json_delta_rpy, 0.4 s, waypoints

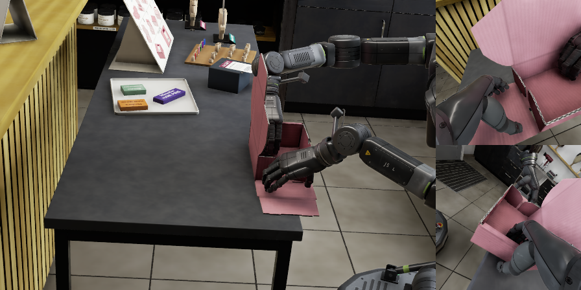R 487 181 816, -5 2 -100, -36 93 4, 59, tips 14 10 125, 21 84 126, 4 83 125, -12 83 121, -28 86 109. L 390 391 827, 20 -36 -91, -93 -37 -5, 85, tips 15 3 124, 21 -97 125, 4 -97 125, -13 -97 122, -27 -96 106. Base. Camera 120 1846 1614, 27 -86 -43, -94 -33 7

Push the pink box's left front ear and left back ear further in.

{"right": {"position": {"x": -1.9, "y": -0.8, "z": -15.1}, "rotation": {"roll": -3.3, "pitch": 2.8, "yaw": 0.3}, "grip": 0.63, "thumb": {"thumb_x": 1.1, "thumb_y": 0.5, "thumb_z": -0.8}, "index": {"index_x": 0.2, "index_y": 0.1, "index_z": -0.9}, "middle": {"middle_x": 0.2, "middle_y": 3.9, "middle_z": 1.8}, "ring": {"ring_x": 0.0, "ring_y": 0.2, "ring_z": 0.0}, "little": {"little_x": -0.3, "little_y": -0.2, "little_z": -0.1}}, "left": {"position": {"x": 1.2, "y": 0.6, "z": -0.1}, "rotation": {"roll": -0.1, "pitch": 0.1, "yaw": 0.0}, "grip": 0.90, "thumb": {"thumb_x": 0.4, "thumb_y": 0.9, "thumb_z": -0.1}, "index": {"index_x": 0.1, "index_y": 0.1, "index_z": 0.3}, "middle": {"middle_x": -0.3, "middle_y": 0.0, "middle_z": 0.0}, "ring": {"ring_x": 0.0, "ring_y": 0.3, "ring_z": 0.0}, "little": {"little_x": -0.2, "little_y": -1.6, "little_z": -0.3}}, "base": {"forward": -0.1, "left": 0.1, "turn_left": 0.0}}
